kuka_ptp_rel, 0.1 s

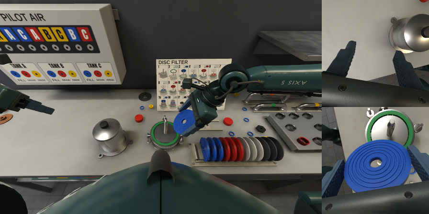R joints 103 50 -108 124 -78 53 -23, 371 -86 205, 1 46 -89, 100 0 1, 97. L joints 133 100 -118 123 -88 81 0, 379 398 270, 38 -18 -91, -42 -91 0, 61. Torso joints 492. Base. Head 0 47. Camera 109 0 559, 68 0 -73, 0 -100 0

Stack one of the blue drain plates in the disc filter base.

R: PTP_REL {A1 -4.06, A2 1.06, A3 1.87, A4 -1.40, A5 3.27, A6 -4.27, A7 -5.63}
R: GRIP(87.5)
